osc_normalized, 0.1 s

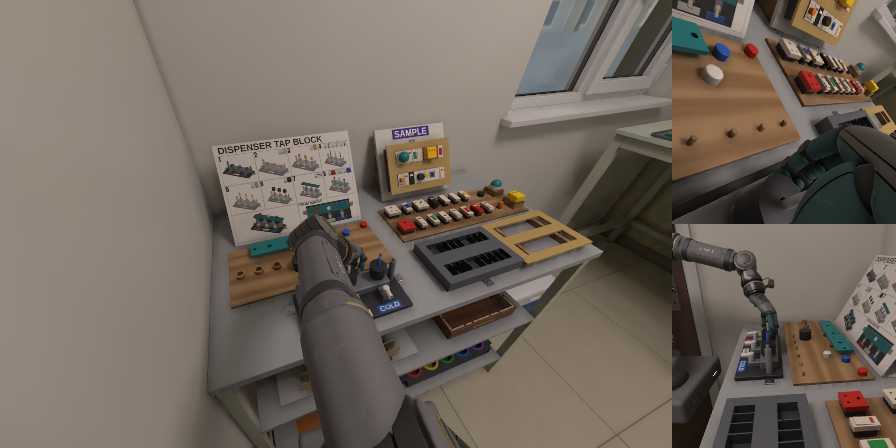R 411 36 75, 0 -1 -100, 57 -82 1, 37, tips 12 14 105, 18 64 106, 3 65 106. Camera 24 142 538, 77 -15 -62, -20 -98 0

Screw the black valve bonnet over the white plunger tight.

[-0.007, 0.002, -0.003, 0.001, 0.013, 0.290, -0.01, -0.002, -0.012, 0.001, 0.001, 0.013, 0.002, -0.001, 0.012, 0.002]
